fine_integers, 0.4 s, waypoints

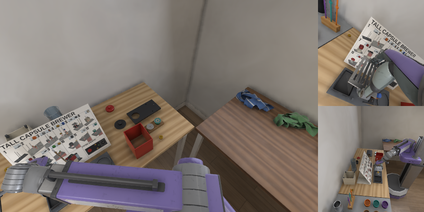R 463 434 208, -6 7 -100, 100 5 -6, 91, tips 15 -8 122, 21 98 121, 4 97 123, -13 98 120, -28 92 103. Base. Camera 21 130 894, 55 -36 -75, -55 -84 0
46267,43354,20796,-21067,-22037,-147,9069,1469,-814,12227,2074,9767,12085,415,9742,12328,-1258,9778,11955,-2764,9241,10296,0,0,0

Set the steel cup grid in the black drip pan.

44603,45564,11044,-21015,-22044,-158,7639,1555,1983,12329,2100,8519,12270,384,8860,12295,-1249,9310,12035,-2761,9246,10317,11,-25,-1
